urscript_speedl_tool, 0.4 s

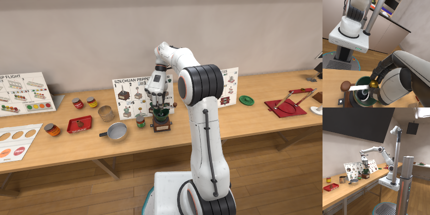R 0 533 504, 6 99 -9, -37 -6 -93, 21, tips 20 44 176, 34 86 178, 9 85 178, -15 61 79, -31 60 72. Base. Head -1 48. Camera 1550, 0 74 67, 100 0 0

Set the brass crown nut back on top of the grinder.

speedl(in_tool([0.000, 0.002, 0.001, 0.06, 0.02, -0.46]), a=5)
rq_move(192)
set_thumb([0.002, -0.019, 0.001])
set_index([0.001, 0.026, 0.001])
set_middle([0.000, 0.026, 0.001])
set_ring([-0.001, 0.001, 0.009])
set_little([0.001, -0.005, 0.010])
set_base([0.000, 0.000, 0.000])
set_head([0.00, 0.00])
